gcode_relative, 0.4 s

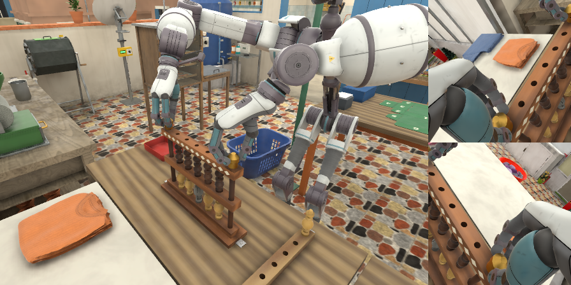R 787 -228 285, 0 -1 -100, 91 41 0, 21, tips 22 37 152, 34 79 154, 8 79 153. L 818 71 288, -1 0 -100, -79 61 1, 22, tips 22 -36 153, 34 -77 154, 8 -79 154. Base. Camera 1247 397 623, -64 -59 -49, -67 74 0

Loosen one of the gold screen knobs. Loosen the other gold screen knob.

T1 G91 G1 X-0.4 Y-0.5 Z-0.6 A-0.1 B0.1 C27.2 S6.3
T1 M100 (thumb) -0.1 -1.5 0.0
T2 G91 G1 X-0.1 Y-0.9 Z0.3 A-0.1 B-0.3 C27.0 S6.6
T2 M100 (thumb) -0.1 -2.6 -1.9
T2 M100 (index) -0.1 1.8 0.0
T2 M100 (middle) 0.4 1.3 -1.0
